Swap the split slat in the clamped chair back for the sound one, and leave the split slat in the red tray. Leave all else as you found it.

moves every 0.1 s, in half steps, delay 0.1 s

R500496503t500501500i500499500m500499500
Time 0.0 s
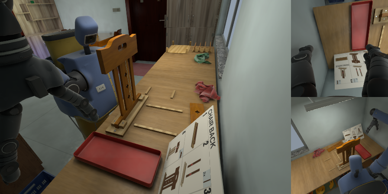C533 R450558306500600500552500586153t500408677i515590678m485590678e354479364

R494500511500496500500t500509500i500491500m500491500
R485502525500490500500t500512500i500488500m500488500e478500506
R470506544500480500500t500511500i500489500m500489500e459498518
R459508565500472500500t500508499i500490499m500490499e441502521
R454512574501466499500t500507499i500489499m500489499e433498534
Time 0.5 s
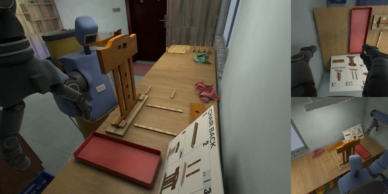C533 R445560312500600500542500591134t500421677i515577679m485577679e349479366

R450512575501464499500t500506500i500489500m500489500e433498536
R450512578503464500500t500506500i500488500m500488500e432506529
R451514577503464500500t500507500i500488500m500488500
R450516575503464500500t500508500i500488500m500488500
R451514577503464500500t500508500i500495500m500495500
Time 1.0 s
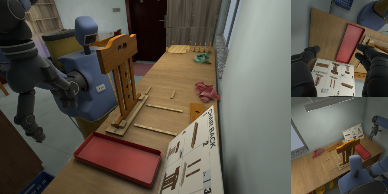C533 R432564333500600501509499600106t500431677i515559678m485559678e330480376

R451512577503464500500t500509500i500495500m500495500
R452512576504466502500t500509500
R459510565504472502500t500501500i500499500m500499500
R469508547503478500500t500504500i500493500m500493500
R483504526501486501500t500502500i500499500m500499500
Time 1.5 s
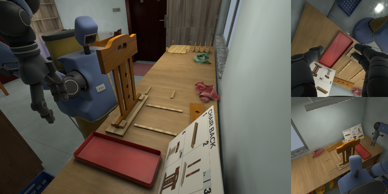C533 R419568351500600502478498598091t500441677i515554678m485554678e313485382

R494500511t500505500
Ri500499500m500499500
Ri500501500m500501500
hold
Rt500501500
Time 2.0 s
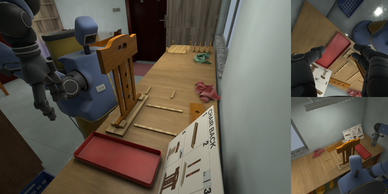C533 R418569353499600503474497597084t500445677i515551678m485551678e311485383

R500496506
R500494506
R500494506
hold
hold
hold
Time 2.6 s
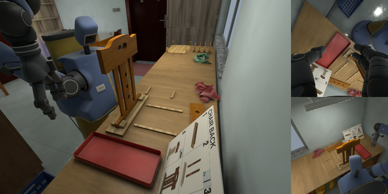C533 R418568354499600503474497597084t500446677i515552678m485552678e311485384

R500496503
R498488504e495496494
R498476504e495484494
R500466503e495472494
R500458503e496464498
R500450503e497458503
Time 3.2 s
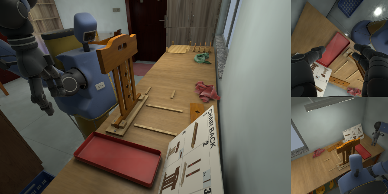C533 R418563354499600503474497597084t500446677i515552678m485552678e311481383

R500448503e498458504
R500452503e497462500
R500456503e496464498
R500458503e496462498
R500456503e496462498
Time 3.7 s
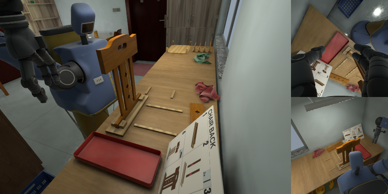C533 R418550354499600503474497597084t500446677i515552678m485552678e311469385

R498458504e496464496
R498460504e495466494
R500458503e496464496
R500458503e496464496
R500458503e496462498
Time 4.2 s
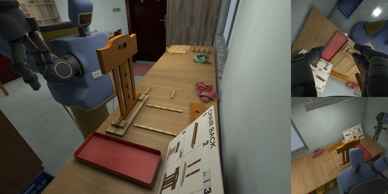C533 R418539354499600503474497597084t500446677i515552678m485552678e311458384

R500458503e496462498
R498456504e494464497
R498458504e496464496
R500458503e496464496
R500458503e496464496
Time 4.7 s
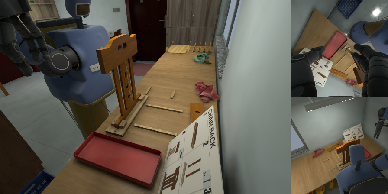C533 R418528354499600503474497597084t500446677i515552678m485552678e311447384

R500456503e496462498
R500456506e496462498
R500462506e495466494
R500472503e494472487
R499482501e493484490
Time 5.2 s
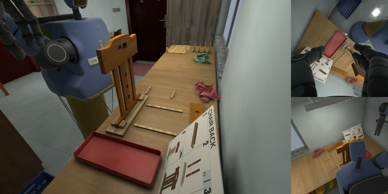C533 R418518354499600503474497597084t500446677i515552678m485552678e311436384

Re495496494
hold
R500496506
hold
hold
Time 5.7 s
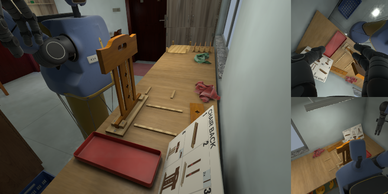C533 R418517354499600503474497597084t500446677i515552678m485552678e311433383

B499500501
B497499507
B493499517
B489498527
B485497537
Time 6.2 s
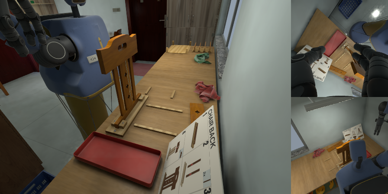C533 R421517355499600503471497596084t500446677i515552678m485552678e312434382

B481496546
B478495553
B475495560
B472494567
B470493573
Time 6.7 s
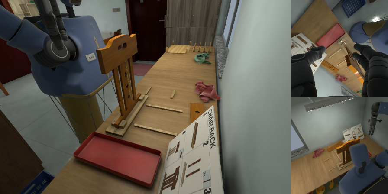C533 R437517367498600503453497588084t500446677i515552678m485552678e324433373

B469493576
B467493579
R499498503 B467492580
B467492580
B468493579
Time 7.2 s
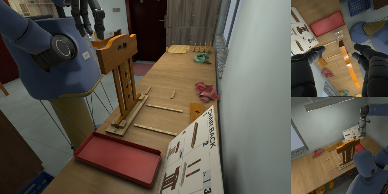C533 R455517391497600502429497571084t500446677i515552678m485552678e345433363

B469493576
B470493572
B472494567
B475494560
B478495553
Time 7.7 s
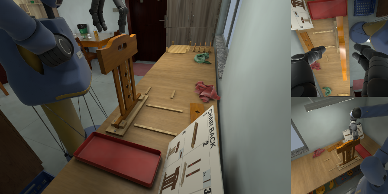C533 R466517416497600501413497549084t500446677i515552678m485552678e368433360

B481496545
B485497536
B489498527
B493499517
hold
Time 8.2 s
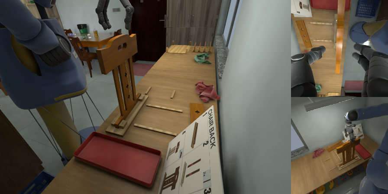C533 R468517430497600501407497536084t500446677i515552678m485552678e381433360

hold
hold
E491501
E467503
E435507
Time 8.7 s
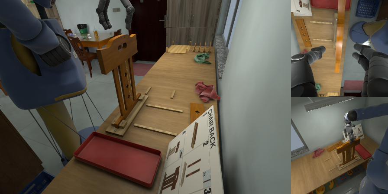C533 R468517431497600501406497535084t500446677i515552678m485552678e382433360

E406510
E393511
E400510
E426508
hold
